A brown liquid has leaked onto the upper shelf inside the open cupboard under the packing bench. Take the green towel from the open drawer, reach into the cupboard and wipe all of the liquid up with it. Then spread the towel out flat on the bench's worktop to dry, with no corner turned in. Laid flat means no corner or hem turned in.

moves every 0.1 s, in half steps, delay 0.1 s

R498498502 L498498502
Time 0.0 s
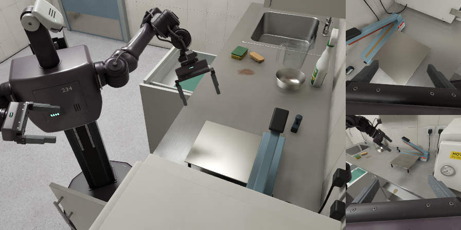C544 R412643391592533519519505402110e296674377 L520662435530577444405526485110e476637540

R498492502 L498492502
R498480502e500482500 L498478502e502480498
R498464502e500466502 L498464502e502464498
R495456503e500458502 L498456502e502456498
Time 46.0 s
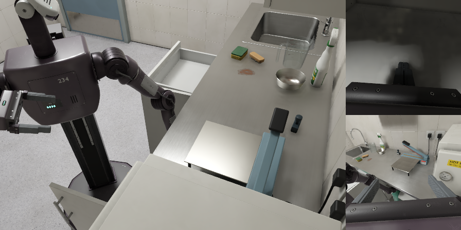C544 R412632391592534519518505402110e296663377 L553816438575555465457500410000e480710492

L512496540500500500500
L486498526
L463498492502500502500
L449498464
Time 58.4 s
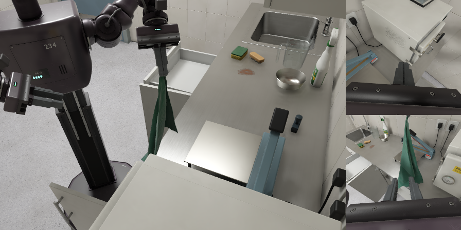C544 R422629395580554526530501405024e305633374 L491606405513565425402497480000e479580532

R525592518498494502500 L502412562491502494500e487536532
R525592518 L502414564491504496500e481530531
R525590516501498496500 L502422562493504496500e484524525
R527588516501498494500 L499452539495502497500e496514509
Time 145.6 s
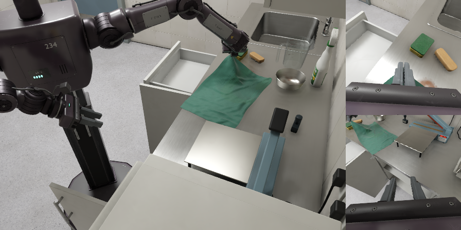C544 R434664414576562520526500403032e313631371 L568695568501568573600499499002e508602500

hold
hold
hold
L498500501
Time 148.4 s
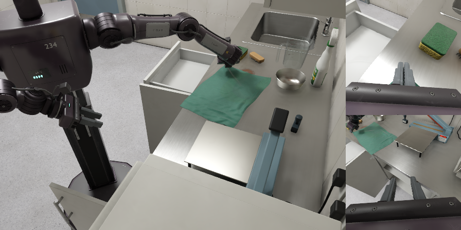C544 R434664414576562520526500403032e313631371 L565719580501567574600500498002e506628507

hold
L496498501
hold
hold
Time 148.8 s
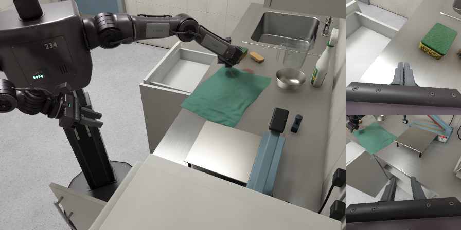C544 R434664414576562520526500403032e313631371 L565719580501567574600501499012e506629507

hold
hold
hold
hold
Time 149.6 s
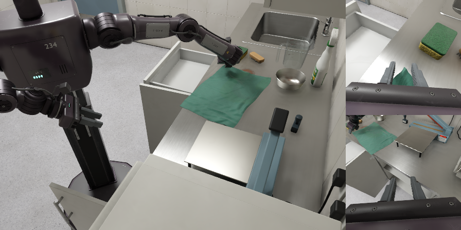C544 R434664414576562520526500403032e312631371 L565719580501567574600501499036e506629507

L496468495
L499452485500506500500
L507458472502520499500
L511474462503532501500
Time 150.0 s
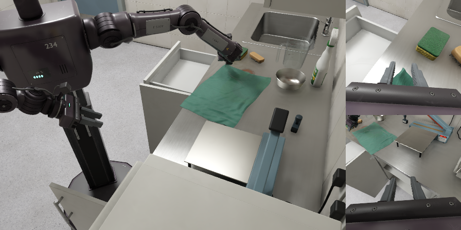C544 R434664414576562520526500403032e312631371 L566712577506566575600501491036e509615504

L515482458501536502500
L515484458501536502500
L511486460501536502500
L509488460501536502500
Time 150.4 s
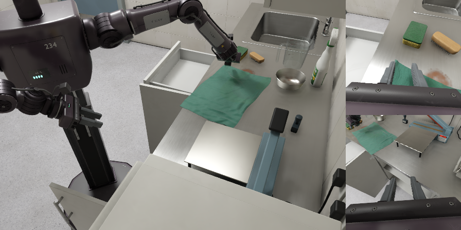C544 R434664414576562521526500403032e313631371 L569709568523566572595502468036e509606500

L506488459503538501500
L504490458500538500500
L500494460500536500500
L497494458500536500500
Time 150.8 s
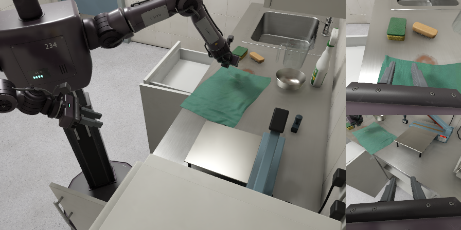C544 R434664414576562520526500403032e313631371 L571707559542565563582503442036e508597496

L497496456498538501500
L494496455498538501500
L492498456500536500500
L492500454500536500500
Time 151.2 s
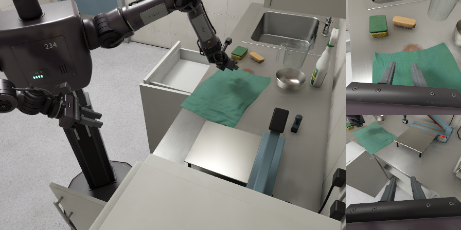C544 R434664414576562520526500403032e313631371 L570706549558566548562504422036e507591492

L489500453497538499500
L488500451497538499500
L486502450498536501500
L487502447498538501500
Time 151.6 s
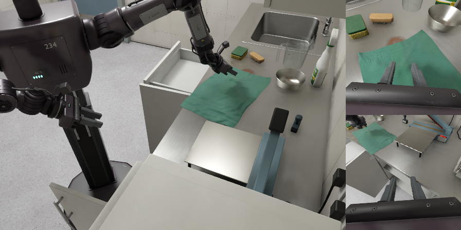C544 R434664414576562520526500403032e313631371 L568707538569566530537503407036e507589489

L486502445497538499500
L486502444497538499500
L485500442497538499500
L486500439499538498500
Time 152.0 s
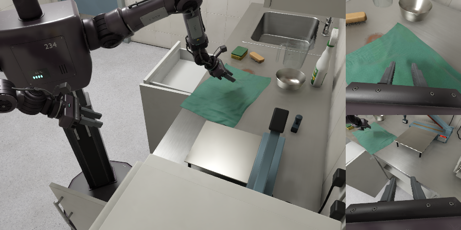C544 R434664414576562520526500403032e313631371 L566707525575566508509502400036e507591487

L487500436499536498500
L487500435497536499500
L487500435497538499500
L487498435500538500500
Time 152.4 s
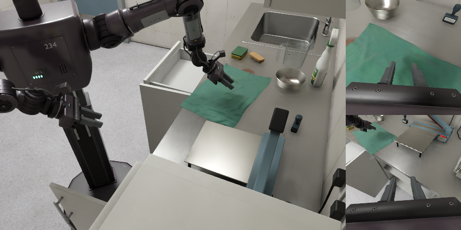C544 R434664414576562520526500403032e313631371 L563708511575565487482501402036e508593486

L487498436500538500500
L489498436499538498500
L488498438500538500500e503510497
L486498439500538500500e504510492
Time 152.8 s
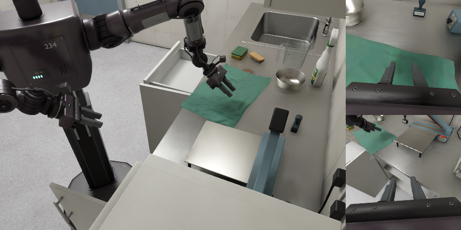C544 R434664414576562520526500403032e313631371 L561708496568565466454502411036e509596487

L487498441500538500500
L486498444501536502500
L486496445499536503500
L487496447501538502500
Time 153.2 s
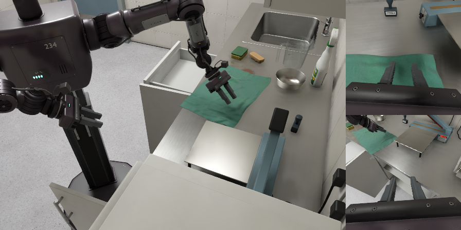C544 R434664414576562520526500403032e313631371 L558708483555566449431502428036e510597485

L484498451501538502500
L485496452501538502500e499498509
L485496454501536502500
L486496456501536502500
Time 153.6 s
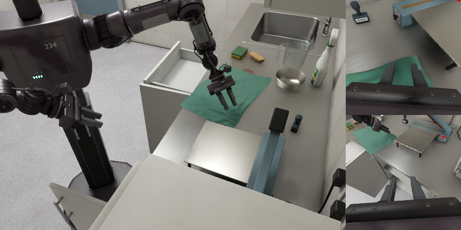C544 R434664414576562520526500403032e313631371 L556707472537567436413501450036e510597486

L483498459503538501500
L485498465503532501500
L491496480501518502500e498498507
hold
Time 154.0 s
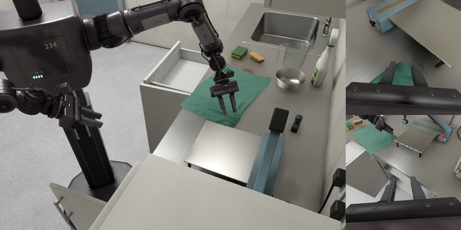C544 R434664414576562520526500403032e313631371 L553707463520568430404500473036e510598486

hold
hold
hold
hold
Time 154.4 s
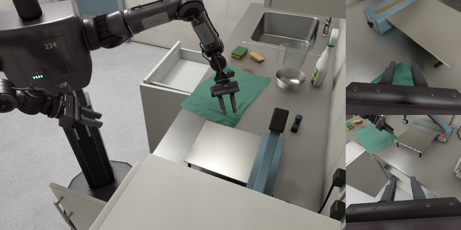C544 R434664415576562520526500403032e313631371 L553707463519568429403500474036e510597487

L498500501
L500500500
hold
hold
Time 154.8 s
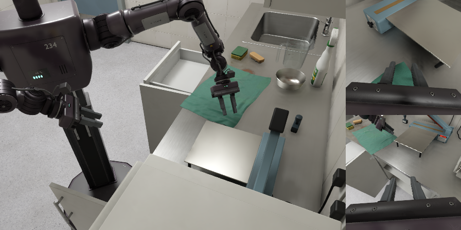C544 R434664414576562520526500403032e313631371 L553707463519568429403500474036e510598487

L500516489500502500500
L506534476500504500500
L508540476500504500500
L506538481500504500500
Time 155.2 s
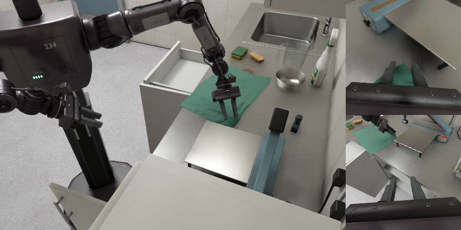C544 R434664414576562520526500403032e313631371 L554713460517568429403500476036e510601489

L501536487
L499530492
L497516497
hold
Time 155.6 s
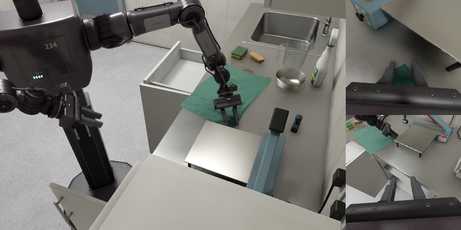C544 R434664415576562520526500403032e313631371 L556720456516568428403500478036e511607494

hold
hold
L497506503501500502490
L497506503501500502490
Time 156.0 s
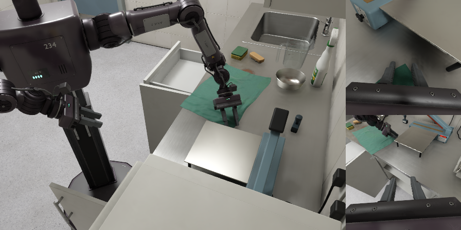C544 R434664414576562521526500403032e313631371 L555720456517568428402500478036e510607494

L497504503501500502490
hold
hold
L494506502501498502490
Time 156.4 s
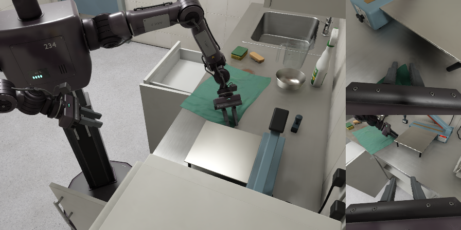C544 R434664414576562520526500403032e313631371 L556720456517568428402500478026e510608494

L494506502503498501490
L492506503503500503492
L492506503501500504492
hold
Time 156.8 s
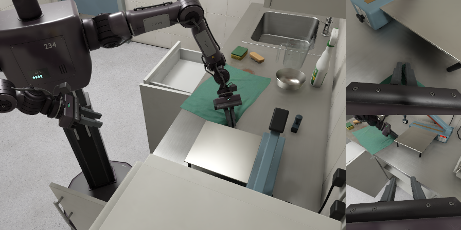C544 R434664414576562520526500403032e313631371 L556720456517568428403501478006e510607494

L495506504501500502495
hold
hold
hold
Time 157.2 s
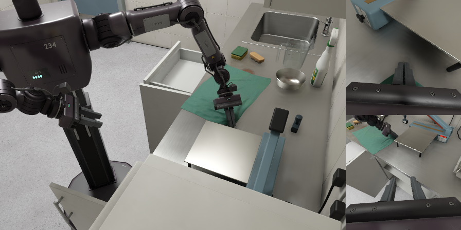C544 R434664414576562520526500403032e313631371 L556720456517567428403500478002e510608494

L505500490501494502500
L518494474501490502500
L527492462
L529494462500496500500
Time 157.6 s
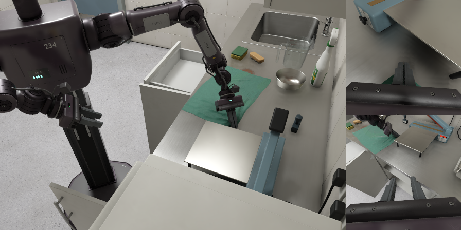C544 R434664415576562520526500403032e313631371 L559719453519568429404499474002e510607494

L527496464
L524496468
L516496479
hold
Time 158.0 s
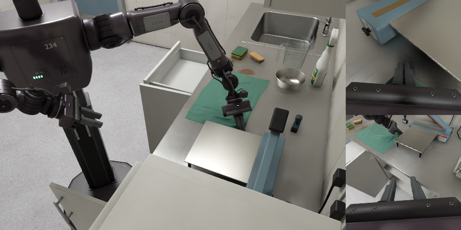C544 R434664414576562520526500403032e313631371 L565719445520568429404499473002e510608495

hold
hold
L496496501
hold
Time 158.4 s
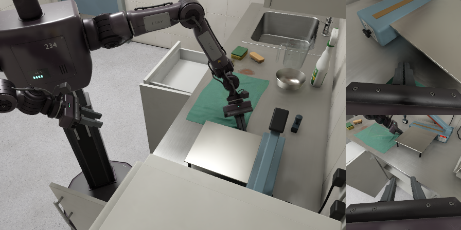C544 R434664414576562520526500403032e313631371 L565719444520568429404499472002e510608495

L496496501500500500528
hold
hold
L498498501
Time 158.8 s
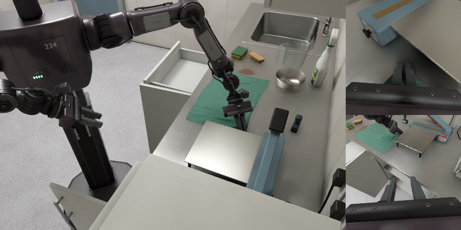C544 R434664414576562520526500403032e313631371 L565719445520568429404499472012e510608495

hold
hold
hold
hold
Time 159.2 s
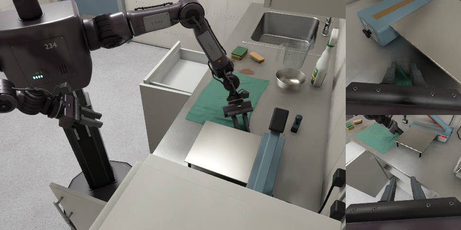C544 R434664414576562520526500403032e313631371 L566719444520568429404499472030e510608495

hold
hold
L494484507
L491462516
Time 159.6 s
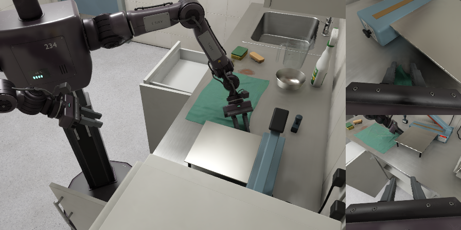C544 R434664414576562520526500403032e313631371 L565719445520568429404499472030e510608495

L491444522e498458467
L490440525e496458467
L485446535500492500500
L478456551500476500500
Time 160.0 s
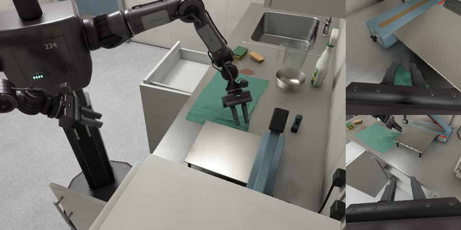C544 R434664414576562521526500403032e313631371 L564708450521568430404500472030e510599488

L473460565500466500500
L471462571499464498500
L471462571499464498500
L470462569500462500500e485466482
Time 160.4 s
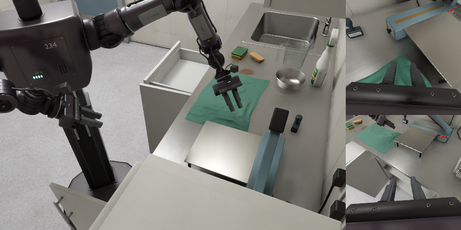C544 R434664414576562521526500403032e313631371 L558699464538568437414500448030e507588484

L472464568500464500500e486470480
L471464571500464500500
L471464571500464500500
L471464571500464500500
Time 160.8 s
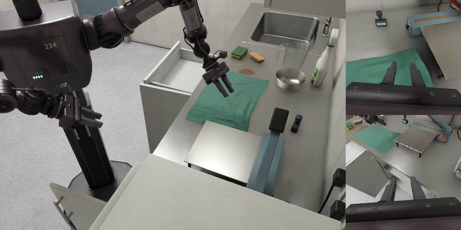C544 R434664414576562521526500403032e313631371 L552691479554568450432500426030e503580480

L469462571500464500500
L469462571500464500500
L476472556500472500500
L488486526500486500500
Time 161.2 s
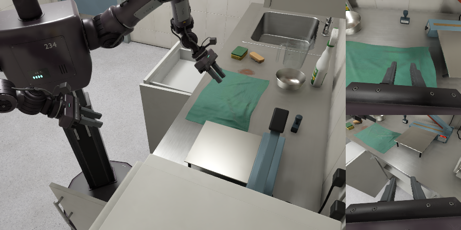C544 R434664414576562520526500403032e313631371 L546683494565568467455500411030e499574478

L496496506
hold
hold
hold
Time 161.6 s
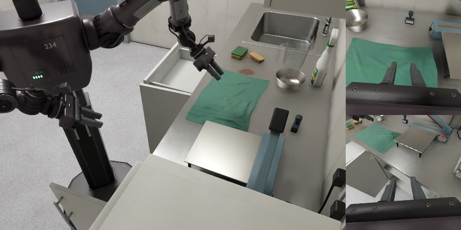C544 R434664414576562520526500403032e313631371 L546682496566568469458500409030e499573478

hold
hold
hold
hold
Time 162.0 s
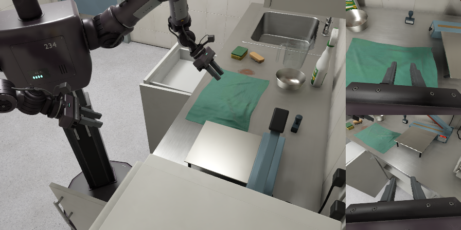C544 R434664414576562520526500403032e313631371 L545682496566568469458500409030e499573478

hold
hold
hold
hold
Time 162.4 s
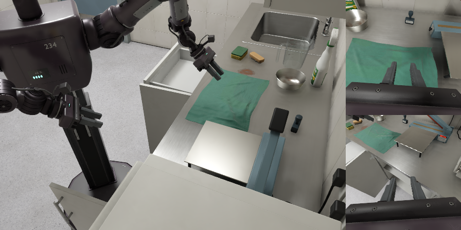C544 R434664414576562520526500403032e313631371 L545682496566568469458500409030e499573478

hold
hold
hold
hold
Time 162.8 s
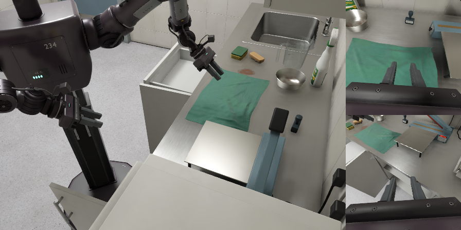C544 R434664414576562520526500403032e313631371 L545682496566568469458500409030e499573478

done
